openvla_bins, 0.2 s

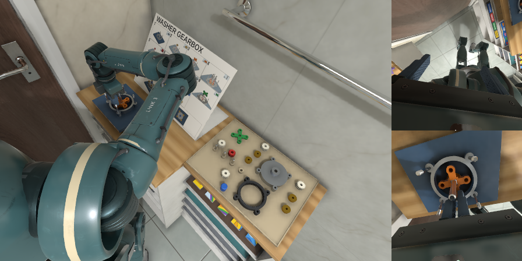R -313 -112 810, -8 57 82, 69 63 -36, 6. L -608 -132 310, -8 57 82, 100 3 7, 110. Base. Camera 679, 8 -57 -82

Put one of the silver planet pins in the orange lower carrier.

128 128 128 128 128 128 49 128 128 128 128 128 128 255 128 128 128
